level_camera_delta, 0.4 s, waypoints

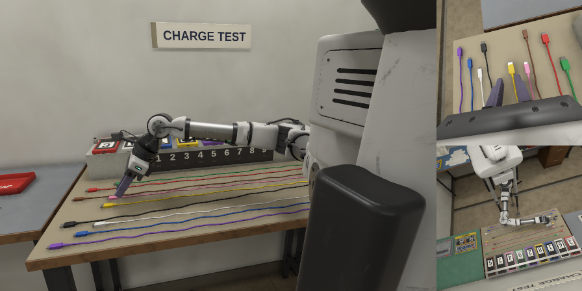R -282 355 623, -56 82 -14, -25 -1 97, 25. Base. Camera 410, 0 33 94, 100 0 0

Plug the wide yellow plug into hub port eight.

R469540497499501501500 B500500500
